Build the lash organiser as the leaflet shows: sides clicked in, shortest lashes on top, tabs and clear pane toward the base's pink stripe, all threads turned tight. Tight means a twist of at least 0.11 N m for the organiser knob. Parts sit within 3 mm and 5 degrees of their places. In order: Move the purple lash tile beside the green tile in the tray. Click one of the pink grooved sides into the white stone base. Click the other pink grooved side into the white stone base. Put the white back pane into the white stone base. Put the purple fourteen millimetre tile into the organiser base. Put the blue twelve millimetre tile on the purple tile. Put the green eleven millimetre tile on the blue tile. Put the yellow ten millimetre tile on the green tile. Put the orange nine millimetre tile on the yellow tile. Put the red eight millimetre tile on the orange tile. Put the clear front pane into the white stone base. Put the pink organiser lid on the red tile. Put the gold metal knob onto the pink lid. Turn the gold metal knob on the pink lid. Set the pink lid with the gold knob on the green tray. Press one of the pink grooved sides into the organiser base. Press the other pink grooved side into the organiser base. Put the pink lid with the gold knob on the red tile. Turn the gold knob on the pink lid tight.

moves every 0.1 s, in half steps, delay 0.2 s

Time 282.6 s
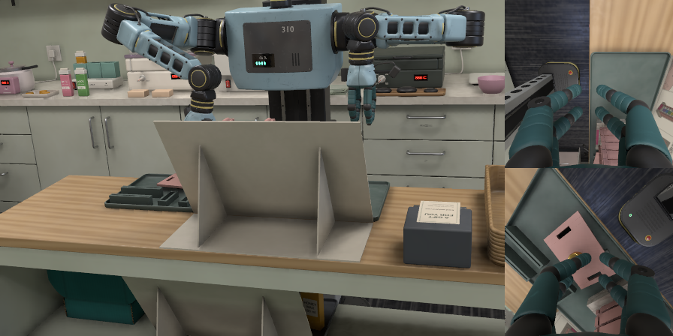C518 R453628661481598497586518548021t519485631i519522631m481522631r481474632e406541701 L558604640500600500469500405020t519518631i519482631m481483631r481517631e628558669

R559414524501530494500
R566404527501534492500
R573400524500536490500
R578400516500538490500e535452490
R582408498500540490500
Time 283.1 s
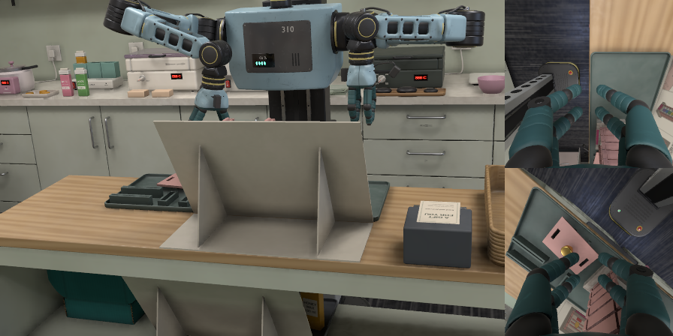C518 R464612665485599500594515530025t519479631i519521631m481521631r481479631e409534701 L558604640500600500469500405020t519518631i519482631m481483631r481517631e628558669

R585420478499542488500
R588440452499544488500
R587458433496544488500
R582478415496542491500
R576492407496538491500
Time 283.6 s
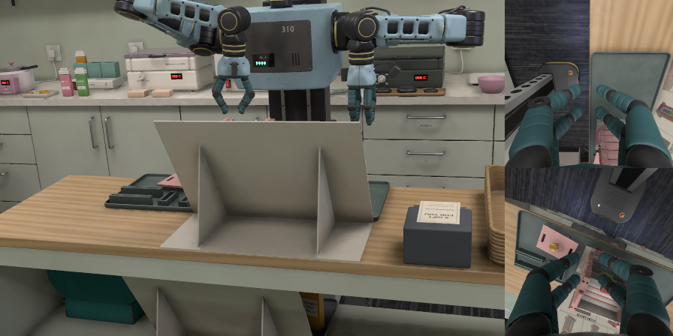C518 R482595660492600503600508500025t519479631i519521631m481521631r481479631e422526694 L558604640500600500469500405020t519518631i519482631m481483631r481517631e628558669

R565500409494532492500
R555502419494528492500
R544504437494522495500
R531502454494516495500
R517502473495510496500
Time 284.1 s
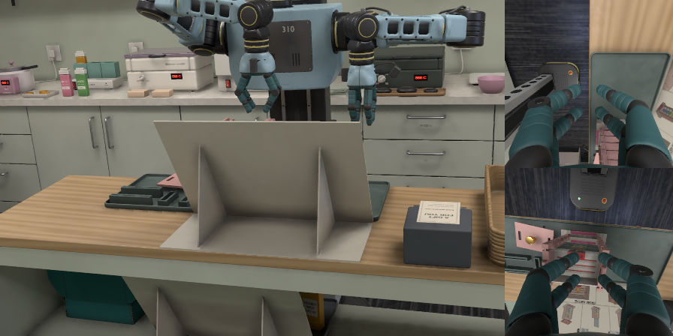C518 R498593640498600502596502473025t519479631i519521631m481521631r481479631e437529684 L558604640500600500469500405020t519518631i519482631m481483631r481517631e628558669

hold
R500500497
hold
hold
hold
